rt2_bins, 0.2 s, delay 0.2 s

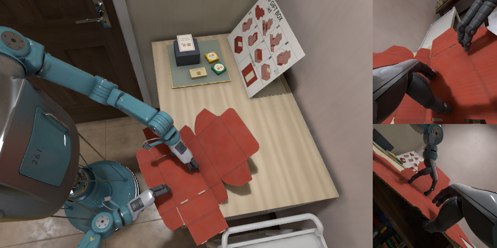R 443 -118 835, 56 27 -78, 70 34 62, 53, tips 15 12 124, 21 80 125, 4 81 125. L 536 2 836, 1 0 -100, -74 67 -1, 82, tips 15 3 124, 21 -95 126, 4 -93 124. Base. Camera 527 -261 1704, 4 45 -89, 100 -7 1

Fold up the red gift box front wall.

0 141 133 142 116 150 127 146 127 129 128 128 128 128 128 128 128 128 128 128 128 128 128 39 128 128 128 129 127 128 129 127 129 128 128 128
